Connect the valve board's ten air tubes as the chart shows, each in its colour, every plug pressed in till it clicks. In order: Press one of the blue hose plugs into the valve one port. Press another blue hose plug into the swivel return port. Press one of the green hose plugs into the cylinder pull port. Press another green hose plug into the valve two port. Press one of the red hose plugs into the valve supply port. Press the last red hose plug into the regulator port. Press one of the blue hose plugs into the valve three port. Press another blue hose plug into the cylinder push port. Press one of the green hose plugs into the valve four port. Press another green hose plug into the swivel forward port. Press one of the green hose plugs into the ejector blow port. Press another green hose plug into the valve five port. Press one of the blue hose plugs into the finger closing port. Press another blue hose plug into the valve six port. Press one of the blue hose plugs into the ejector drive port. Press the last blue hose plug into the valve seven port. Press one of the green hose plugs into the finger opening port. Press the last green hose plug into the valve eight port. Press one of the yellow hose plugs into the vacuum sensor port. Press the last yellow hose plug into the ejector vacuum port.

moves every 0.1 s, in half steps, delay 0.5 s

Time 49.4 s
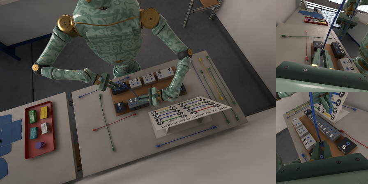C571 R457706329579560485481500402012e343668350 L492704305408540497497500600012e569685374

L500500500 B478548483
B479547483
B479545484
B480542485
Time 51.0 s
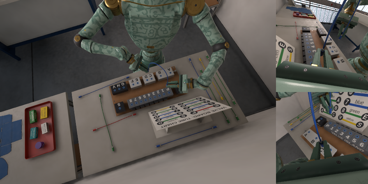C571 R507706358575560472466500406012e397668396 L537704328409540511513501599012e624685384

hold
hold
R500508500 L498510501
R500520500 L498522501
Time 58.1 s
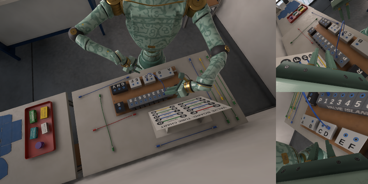C571 R491715365559581504449540424024e397653393 L530684309433574503554546570024e607665361

R483498530533516546500e554468459 L472500465468508451500
R481496529531516547500 L472500465467508449500
R481496529528516549500 L472500465467506449500
R482496528523514549500 L473498466468506451500
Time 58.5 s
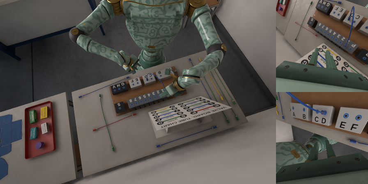C571 R487715372535590526429544445024e405646384 L523678301460590485574542552024e593653354

R485496525519512544500 L475496470470504455500
R490496520515510535500 L480496476475502466500
R493496514510506526500 L486500485482502475500
R495496509507504514500 L491502491489502485500
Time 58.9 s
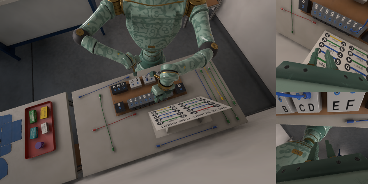C571 R483714378509589545411527464024e416641377 L517678293492594465589522540024e576646352

R497498504503502505500
R498500501501500502500 L498500501499500498500
hold
R501500502
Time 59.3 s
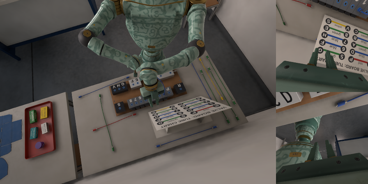C571 R480714382488582556403503474024e425638372 L512677287518583448594502535024e562644353

hold
hold
B501499500
B502498500
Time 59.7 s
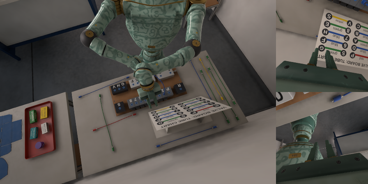C571 R479714383484580558403499475024e426638372 L511677286522581445594499535024e561644353

B504496500
B506494500
B508493500
B510491500
B512489500
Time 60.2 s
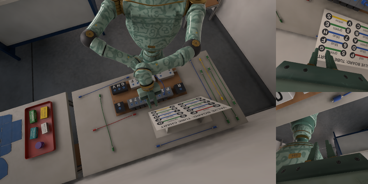C571 R479714383484580558403499475024e425638372 L511677286521581445594499535024e560644353

B514487500
B516486500
B517485501
B518483501
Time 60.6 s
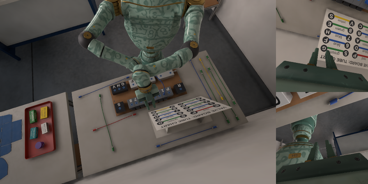C571 R475714380484580558403499475024e422638369 L508677283521581445594499535024e557644350

B520482500
B521481500
L500500500 B522480500
B523479500
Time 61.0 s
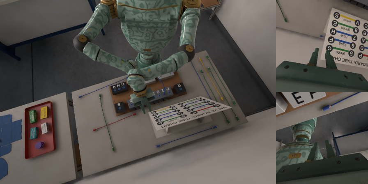C571 R469714374484580558403499475024e416638363 L501677277522581445594499535024e550644344

B524478500
B525477501
B525477501
B525477500
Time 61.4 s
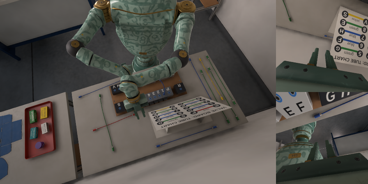C571 R460714366484580558403499475024e407638355 L492677269522581445594499535024e542644337

B526477500
B526477500
B525477500
B525477500
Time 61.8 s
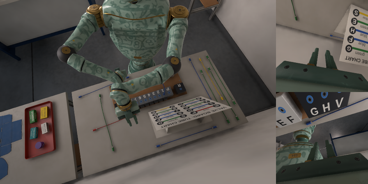C571 R449714357484580558403499475024e396638346 L482677260522581445594499535024e531644327

B524478500
B524478500
B523479501
B522480501
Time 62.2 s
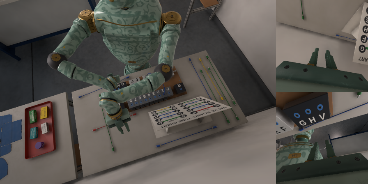C571 R438714347484580558403499475024e385638336 L471677250522581445594499535024e520644318

B521480500
B520482500
B519483500
B517484500
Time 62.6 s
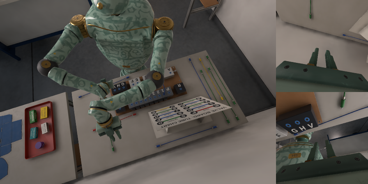C571 R428714338484580558403499475024e375638327 L461677241522581445594499535024e510644309

B515486500
B514488500
B512489500
B510491500
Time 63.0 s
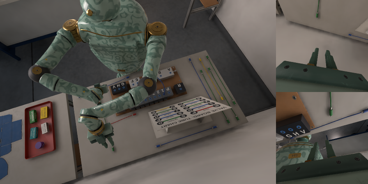C571 R419714330484580558403499475024e366638319 L452677233522581445594499535024e501644301

B508492500
B506494500
B504496500
hold
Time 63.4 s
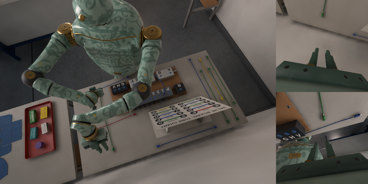C571 R413714325484580558403499475024e360638314 L446677228522581445594499535024e495644296

hold
hold
hold
hold
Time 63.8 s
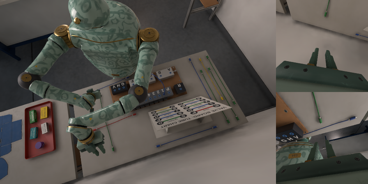C571 R410714323484580558403499475024e357638311 L443677226522581445594499535024e492644293

R500502500 L500510500
R500506500 L500522500
R497514499 L500544500
R496520497 L500566500
R496524497 L502584499
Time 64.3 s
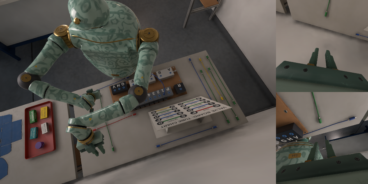C571 R410714322484580558403499475024e357638311 L443677226522581445594499535024e492644293

R496528497497500499500 L502596499
R497530499 L500602500499500503500
R497530499 L498604501
R497530499 L498602501
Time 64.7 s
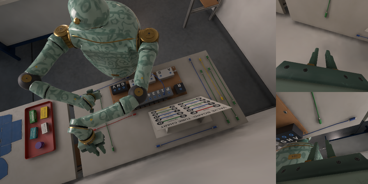C571 R410716322484580558403499475024e357640311 L443684225522581445594499535024e492649293

R499528498 L500598500e484540512
R500524500499498498500 L499584503
R500518500 L501564502
R500512500 L499544503
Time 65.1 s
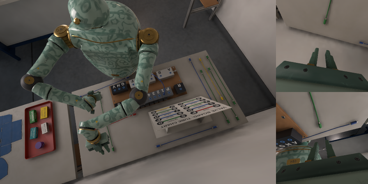C571 R409722322485580557403500475024e358644311 L443705225521581445593499536024e492660295

R501508502 L501522502
R499504503 L500508500
R498502501 L500502500
R500500500 L499500503
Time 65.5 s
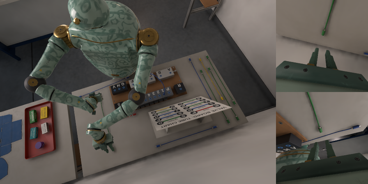C571 R409728321485581557403500474024e359647310 L443725225521581445593499536024e488668298

L499500503
hold
hold
R499506503 L498504501
